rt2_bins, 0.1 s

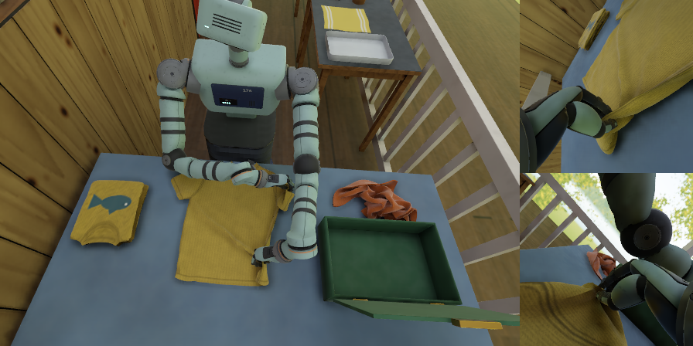R 400 209 849, -1 50 -87, -1 87 50, 0, tips 14 37 103, 19 48 105, 4 45 104. L 676 131 847, 14 4 -99, -2 100 4, 0, tips 14 -35 103, 18 -48 105, 3 -48 104. Base. Camera 875 85 1697, -53 2 -85, -5 100 5

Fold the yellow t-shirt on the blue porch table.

0 128 131 125 130 128 126 255 128 128 128 128 128 128 128 128 128 128 129 128 126 128 129 253 128 128 128 128 128 128 128 128 128 128 128 128
